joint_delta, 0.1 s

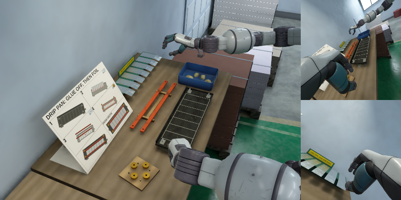R joints 69 48 -56 95 -12 -39 77, 925 -281 132, 70 0 -71, 71 0 70, 36, tips 21 30 153, 30 86 154, 6 86 155. L joints 38 95 -28 102 135 -49 -66, 582 517 163, 10 -14 -98, -57 81 -17, 34, tips 21 -31 153, 30 -85 155, 6 -85 154. Torso joints 486. Base. Camera 425 1113 962, 31 -71 -64, -92 -40 0

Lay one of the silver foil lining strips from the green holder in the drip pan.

R494483504470482517505501t500500500i500500500m500499500 L500498502499497499502501t500500500i500500500m500500500 B500500500
